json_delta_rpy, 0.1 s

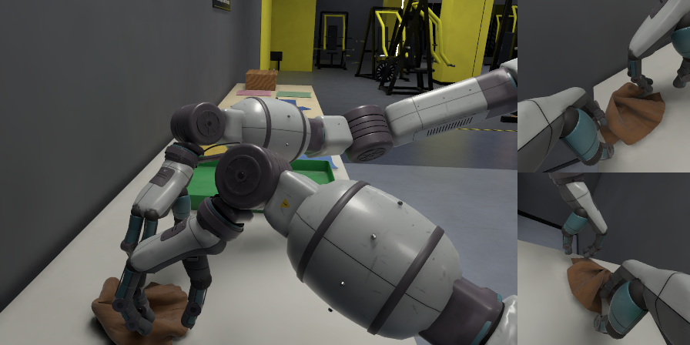R 917 148 64, 2 3 -100, 51 86 3, 38, tips 21 29 153, 30 87 154, 6 87 154. L 863 316 61, 3 0 -100, -99 -15 -3, 38, tips 21 -29 153, 30 -87 155, 6 -87 154. Base. Camera 701 849 465, 6 -95 -32, -100 -7 2

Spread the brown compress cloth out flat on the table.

{"right": {"position": {"x": 2.3, "y": 2.9, "z": -4.4}, "rotation": {"roll": -0.2, "pitch": 0.2, "yaw": 1.8}}, "left": {"position": {"x": 2.3, "y": 0.3, "z": -3.8}, "rotation": {"roll": -0.2, "pitch": 0.2, "yaw": 0.6}}}
